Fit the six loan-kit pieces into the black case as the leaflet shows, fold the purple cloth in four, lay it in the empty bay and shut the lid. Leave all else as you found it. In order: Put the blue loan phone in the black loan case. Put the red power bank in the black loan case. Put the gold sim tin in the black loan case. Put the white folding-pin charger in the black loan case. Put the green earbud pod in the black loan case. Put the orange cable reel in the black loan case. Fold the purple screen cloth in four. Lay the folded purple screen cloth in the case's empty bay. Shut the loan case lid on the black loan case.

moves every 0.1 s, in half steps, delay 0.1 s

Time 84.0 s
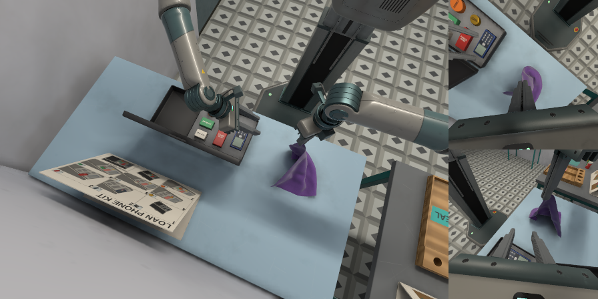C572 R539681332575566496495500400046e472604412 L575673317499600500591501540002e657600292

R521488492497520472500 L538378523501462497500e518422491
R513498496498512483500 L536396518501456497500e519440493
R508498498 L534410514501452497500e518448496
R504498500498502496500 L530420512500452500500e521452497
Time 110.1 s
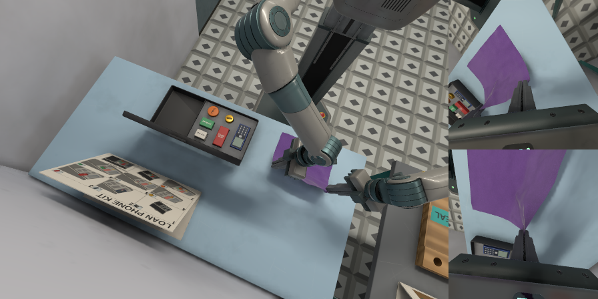C572 R555704301473596508472500404002e526592349 L605704279474595516558529424002e701623296

R496498504
hold
hold
hold
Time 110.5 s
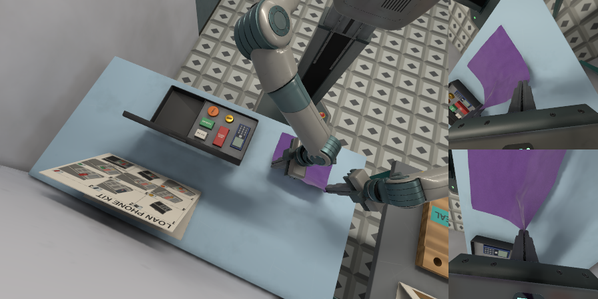C572 R555704301473596508472500404002e526592349 L604704279474595516558529424002e701624296

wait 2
R507500519498502496500 L506500517497508499500
R515502535497504495500e486496507 L513500531495516498500
R525502559496506491500e473490513 L522502549491526495500
R530504574496506488500e466490517 L527504563488532493500e507498501
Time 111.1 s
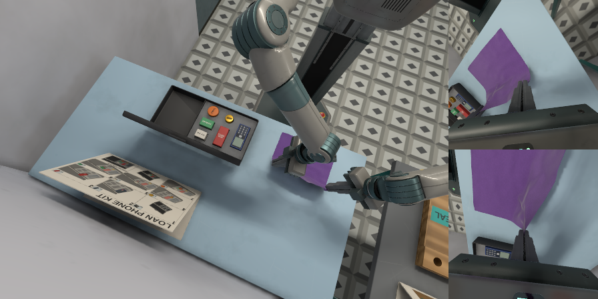C572 R557704305475597507471500404002e524591350 L606705283476596516553527419002e702623296

R535508585496506487500 L531508572485536492500e514494502
R537514589496506484500 L535514579485538492500
R538522590496504484500 L539522583485538492500
R541530591496502482500 L543528586487538491500
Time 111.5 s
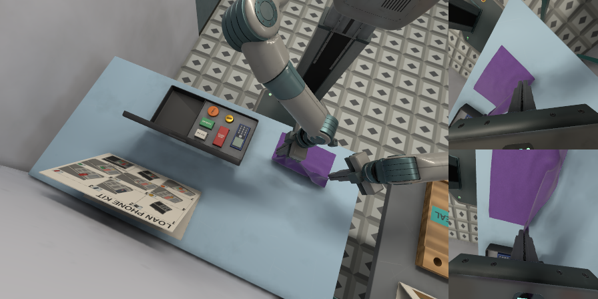C572 R563706318483598505468500405002e517590354 L611707294483598512536517408002e706623297

R540542590495500485500 L540540585486536489500
R537550584495500485500 L538550582488534490500
R535554574496500487500e469568527 L535554574488530490500
R528552566496500488500e467578532 L530552565491526491500
